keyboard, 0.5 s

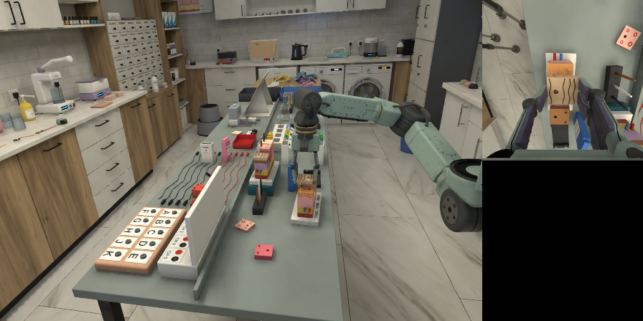R 180 475 963, -1 100 -1, -97 0 25, 49. Base. Camera 631, -2 39 92, 100 6 0

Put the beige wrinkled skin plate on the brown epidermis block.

> d28 f22 w84 e1 x9
